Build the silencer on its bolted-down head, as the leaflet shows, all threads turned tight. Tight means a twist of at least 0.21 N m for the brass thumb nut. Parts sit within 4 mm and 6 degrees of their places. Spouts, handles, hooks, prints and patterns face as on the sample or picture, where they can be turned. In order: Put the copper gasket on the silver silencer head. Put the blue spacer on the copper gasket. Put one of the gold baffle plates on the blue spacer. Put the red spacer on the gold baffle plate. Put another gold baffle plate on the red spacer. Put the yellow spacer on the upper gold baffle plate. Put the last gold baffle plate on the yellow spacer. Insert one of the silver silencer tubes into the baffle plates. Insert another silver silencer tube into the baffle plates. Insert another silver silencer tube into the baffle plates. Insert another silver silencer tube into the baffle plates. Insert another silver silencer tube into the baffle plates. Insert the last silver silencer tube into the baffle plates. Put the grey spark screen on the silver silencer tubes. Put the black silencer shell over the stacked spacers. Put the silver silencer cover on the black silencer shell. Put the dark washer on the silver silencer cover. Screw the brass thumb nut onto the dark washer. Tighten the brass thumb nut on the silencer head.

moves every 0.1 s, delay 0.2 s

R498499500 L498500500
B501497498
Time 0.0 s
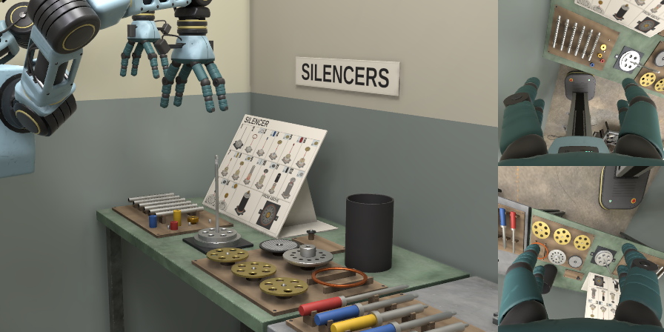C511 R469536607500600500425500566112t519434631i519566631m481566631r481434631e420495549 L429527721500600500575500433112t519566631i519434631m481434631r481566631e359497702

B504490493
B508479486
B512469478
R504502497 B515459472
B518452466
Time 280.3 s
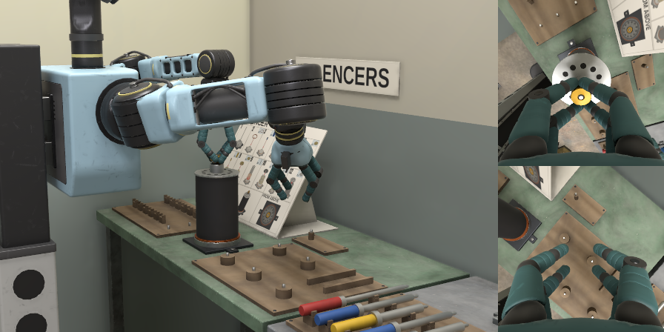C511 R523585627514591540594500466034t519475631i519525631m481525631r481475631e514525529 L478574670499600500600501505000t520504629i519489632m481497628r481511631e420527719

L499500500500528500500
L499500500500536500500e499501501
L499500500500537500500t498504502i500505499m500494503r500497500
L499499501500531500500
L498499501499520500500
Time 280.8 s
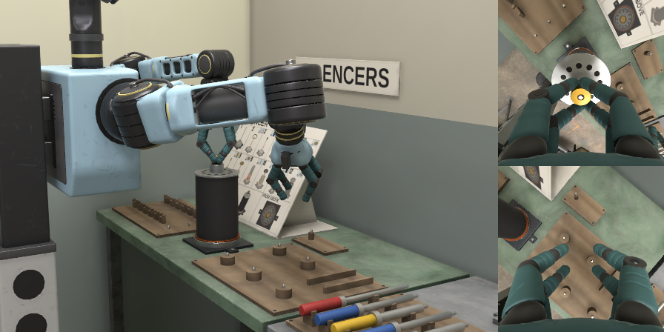C511 R523585627514591540594500466034t519475631i519525631m481525631r481475631e514525529 L478574670500600501597500475004t520507630i519487632m481499628r481510631e420528719

Lr500497499
Lt499503500i500504498m500493502r500498498
L499500500500501500500
hold
hold
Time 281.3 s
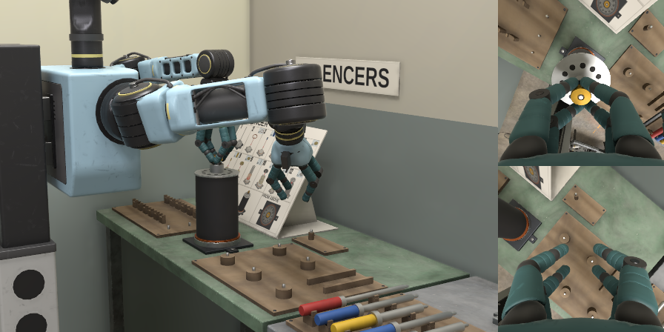C511 R523585627514591540594500466034t519475631i519525631m481525631r481475631e514525529 L478574670500600500589500454002t520506630i519488632m481498628r481511632e420528719

Lt499501501i500503499m500493503r500499500
Lt499504501i500499499m500490503r500503500
Lt499508500i500495499m500486502r500507500
Lt499509500i500494499m500485502r500508500
Li500494499m500486502
Lm500493501
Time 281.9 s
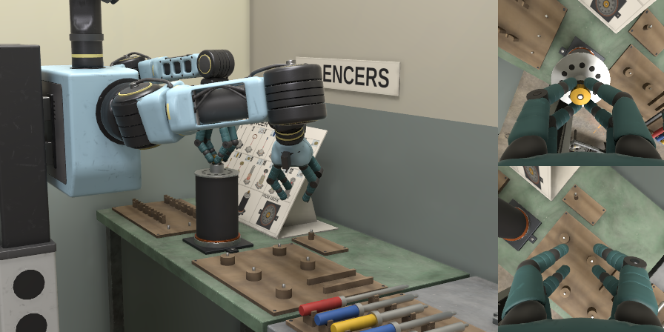C511 R523585627514591540594500466034t519475631i519525631m481525631r481475631e514525529 L478574670500600500589500454014t519515631i519485631m481489630r481514631e420528719

Li500498500m500498500
hold
Lm500501500
L499499500500499500500
Li500501500
L499499500500498500500
L499500500500491500500
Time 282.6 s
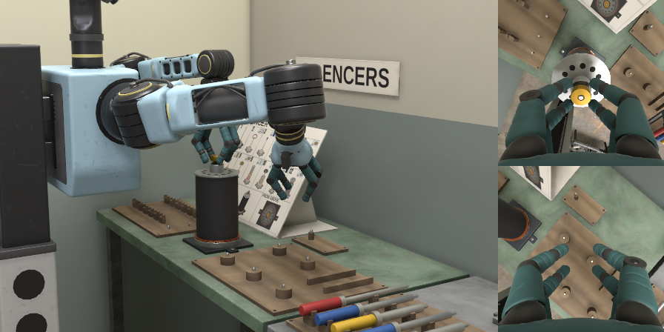C511 R523585627514591540594500466034t519475631i519525631m481525631r481475631e514525529 L478574670500600500589500455023t518520631i519480631m481481631r481519631e420528719

L499500499500480500500
L499500499500464500500
L499500500500447500500e500495499
L499499500500435500500
L499499500500428500500
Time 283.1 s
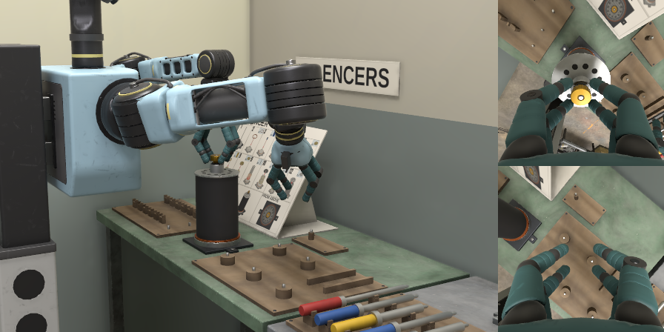C511 R523585627514591540594500466034t519475631i519525631m481525631r481475631e514525529 L478574670500600500599500487022t518520631i519481631m481481631r481519631e420528719

L499499500501426500500e500493499
L499500500500425500500
L499500500500431500500
L499499499500442500500
L499499499500459500500
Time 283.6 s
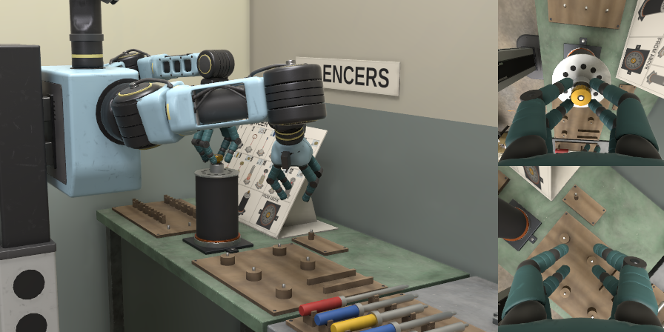C511 R523585627514591540594500466034t519475631i519525631m481525631r481475631e514525529 L478574670500600500562500578022t518520631i519481631m481481631r481519631e419526719

L499499499500477500500
L499500500
hold
hold
hold
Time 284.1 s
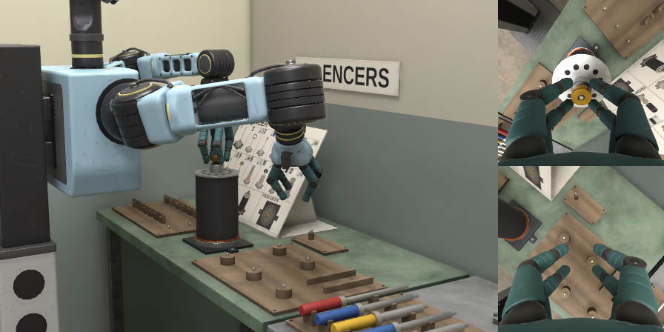C511 R523585627514591540594500466034t519475631i519525631m481525631r481475631e514525529 L478574670500600500530500595022t518520631i519481631m481481631r481519631e419525719

Lt500495500i500504500m500505500r500495500
L499500500500501500500
L499500500500502500500t500495500i500504500m500505500
L499499500500504500500t500495500i500504500m500505500r500495500e501498499
L499499499500511500500t500495500i500504500m500505500r500495500e501497499
L499499499500521500500i500504500
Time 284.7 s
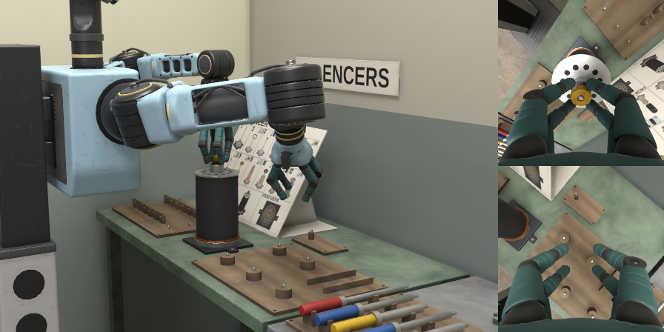C511 R523585627514591540594500466034t519475631i519525631m481525631r481475631e514525529 L478574670500600500532500595012t518514631i519485631m481486631r481514631e419525719

L499500499500535500500t500495498i500506497m500507497r500493497
L499500500500545500500t500486493i500521490m500521489r500479489
L499500500500545500500t500480488i500530481m500530480r500470480
L499499500500538500500t500486492i500523487m500523486r500477486
L499498500500524499500t499491496i500517491m500515492r500484492
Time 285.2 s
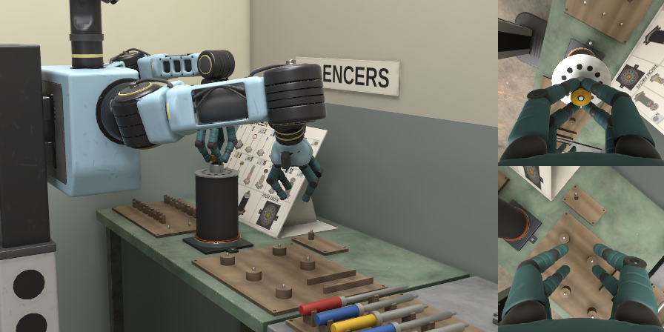C511 R523585627514591540594500466034t519475631i519525631m481525631r481475631e514525529 L478575670499600500571501571000t519505628i519492629m481495628r481506629e420526719

Lt499496499i500513494m500510495r500489495
Lt498496499i500514493m500510495r500486494e499497500
Lt498495498i500515493m500510495r500485493
L499498500500501500500t498496499i500514494m500509496r500487494
Lt498499500i500510496m500505498r500491496
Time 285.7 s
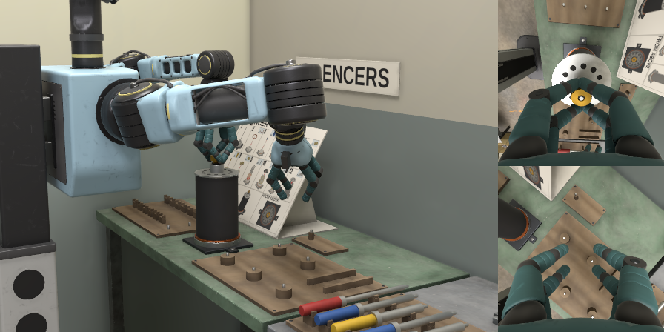C511 R523585627514591540594500466034t519475631i519525631m481525631r481475631e514525529 L478574670500600500584500555000t520502628i519493629m481499627r481505629e419526719

Lt498501500i500508497m500501499r500494498
Lt498503501i500506498m500499500r500496499
Lt498503501i500504499m500497501r500498500
L499499500500501500500t498504501i500502499m500496501r500499500
L499499500500507500500t498504502i500502500m500496502r500500501
L499499500500516500500t498504502i500501500m500495502
L499499500500528500500t498505502r500501500
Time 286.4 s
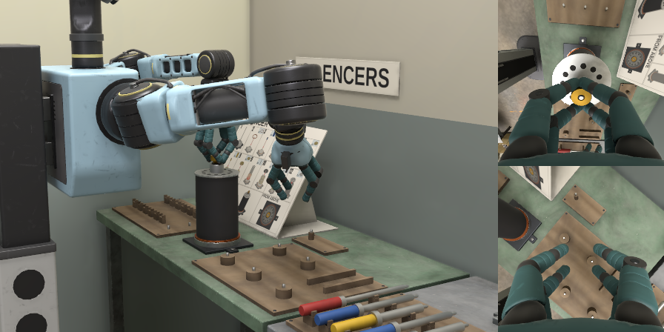C511 R523585627514591540594500466034t519475631i519525631m481525631r481475631e514525529 L478574670500600500585500553000t520504629i519491630m481498628r481507630e420526719

L499499500500536500500m500494502
L499499500500536500500t498503502m500495502r500499500
L498500500500530500500e500500500
L498500501500520499500
hold
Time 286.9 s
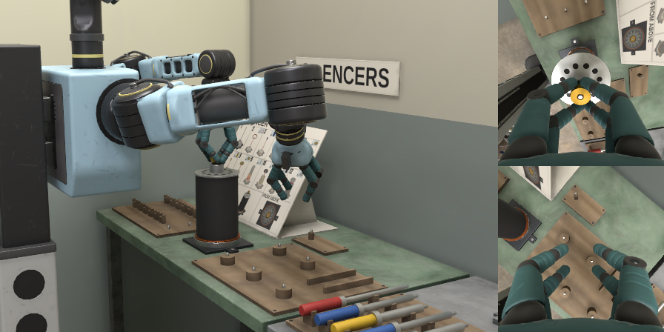C511 R523585627514591540594500466034t519475631i519525631m481525631r481475631e514525529 L478574670499600500599501514002t520505630i519487632m481497629r481510631e420528719

Lt498504501i500504499m500494502r500498499
hold
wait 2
L499500500500508500500
L499500500500516500500
L499500500500528500500
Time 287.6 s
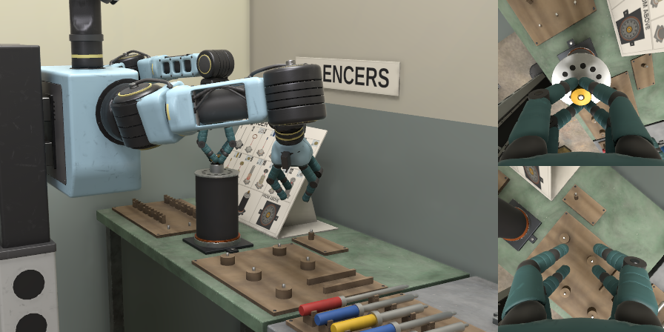C511 R523585627514591540594500466034t519475631i519525631m481525631r481475631e514525529 L478574670500600500600500504000t520505630i519489632m481497629r481511632e420527719

L499499500500536500500
L499499500500536500500t498502502m500495503r500496499
L499499501500530500500
L498500501500520500500
hold
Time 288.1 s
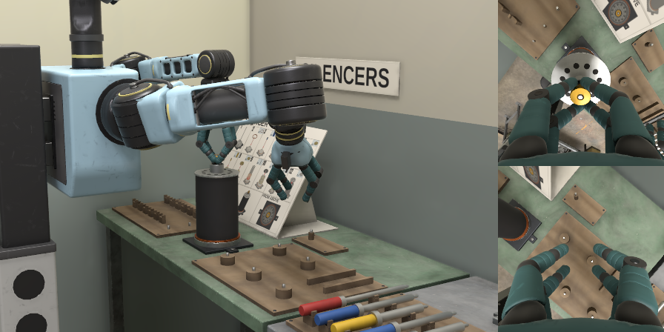C511 R523585627514591540594500466034t519475631i519525631m481525631r481475631e514525529 L478574670500600500593500462002t520505631i519487632m481500628r481510632e420529719

hold
Lt498504500m500493502r500497498
hold
hold
Lt499504501i500503499m500493502r500498499
Lt499508501i500499499m500489503r500502500
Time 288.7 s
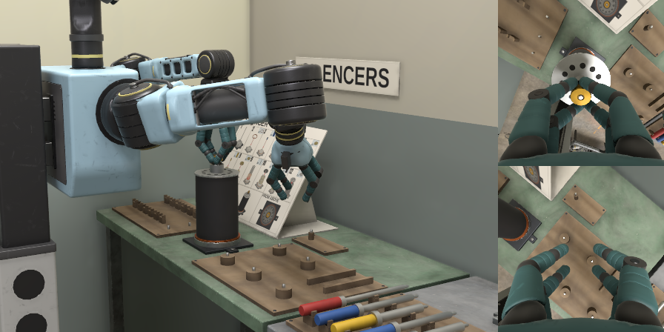C511 R523585627514591540594500466034t519475631i519525631m481525631r481475631e514525529 L478574670500600501589501454001t520506630i519488632m481498628r481511631e420529719

Lt499512501i500494499m500485503r500506500
Lt499512501i500493499m500484503r500508500
L499499501t499508501i500494500m500485502
Lt499503501i500496500m500493501
Lt499501500i500499500m500498500
hold
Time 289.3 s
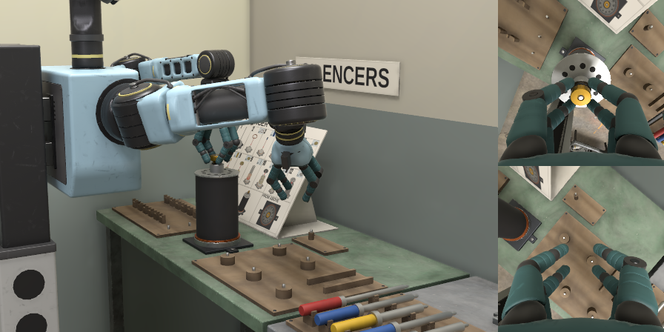C511 R523585627514591540594500466034t519475631i519525631m481525631r481475631e514525529 L478574670500600500589500454021t519519631i519482631m481481631r481518632e420529719

hold
L499500500500499500500
hold
L499500500500498500500
L499499499500491500500e500497500
L499499499500480500500
L499499499500464500500
